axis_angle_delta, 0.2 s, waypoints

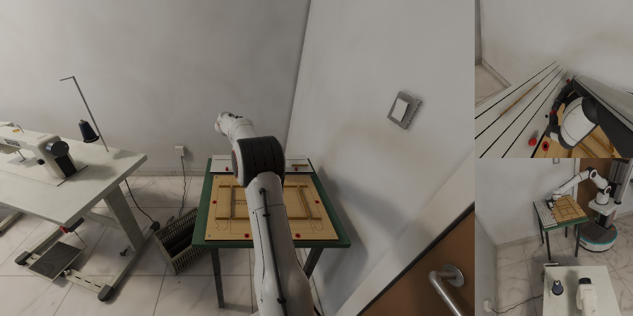R 700 -260 858, 0 0 -100, -22 -98 0, 0, tips 24 52 153, 27 80 156, 9 62 91, -14 58 81, -31 59 73. Base. Head -23 36. Camera 23 121 1473, 74 -32 -59, -39 -92 0

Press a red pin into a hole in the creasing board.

position: -0.3 1.6 0.6; rotation: -0.01 0.97 0.26 0.1; gripper: 0.0; thumb: 0.3 2.1 -1.0; index: 0.3 -1.9 -1.2; middle: 0.0 0.1 -0.1; ring: -0.1 0.2 -0.1; little: 0.0 0.0 0.0
base: 0.0 0.0 0.0
